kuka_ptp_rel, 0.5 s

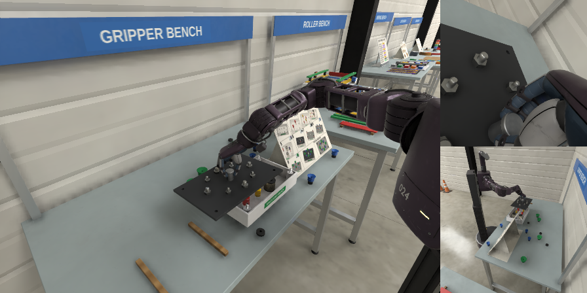R joints 81 73 -92 118 -127 56 -127, 486 -267 198, 1 0 -100, 100 6 1, 15, tips 13 23 104, 20 50 105, 4 50 105, -9 36 47, -17 32 46. Torso joints 746. Base. Camera 430 363 635, 12 -87 -47, -99 -12 -3

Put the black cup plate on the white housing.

PTP_REL {A1 -2.79, A2 18.58, A3 -0.09, A4 2.28, A5 8.15, A6 -10.44, A7 -16.32}
GRIP(0.0)
